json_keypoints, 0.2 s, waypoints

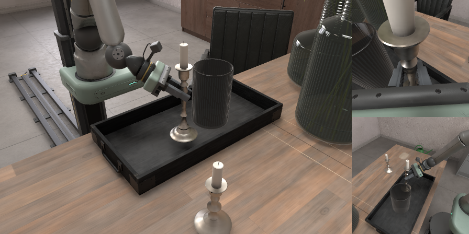R 552 72 185, 62 60 -50, 69 -72 0, 23. Camera 1159 -415 648, -66 49 -57, 60 80 -1
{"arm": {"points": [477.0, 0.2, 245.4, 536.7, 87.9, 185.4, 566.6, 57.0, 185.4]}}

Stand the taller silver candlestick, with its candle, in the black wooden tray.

{"arm": {"points": [476.9, 0.1, 236.2, 544.6, 79.8, 176.4, 558.8, 65.1, 176.4]}}
